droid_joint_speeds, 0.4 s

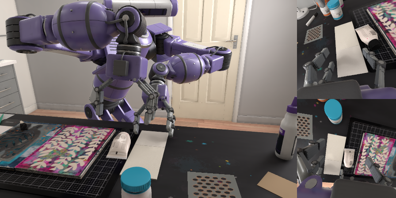R joints -33 106 76 109 92 -97 91, 479 -466 141, 6 -24 -97, -90 -44 6, 128. L joints 114 25 -82 116 -148 62 -115, 459 -320 37, 41 -68 -61, -89 -46 -8, 103. Torso joints 332. Camera 869 -824 381, -61 72 -34, 77 64 -2

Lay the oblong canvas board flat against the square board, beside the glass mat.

[0.00, 0.00, 0.00, 0.00, 0.00, 0.00, 0.00, 0.00, 0.20, 0.18, 0.17, 0.15, 0.33, 0.05, -0.07, 0.00, 0.000]
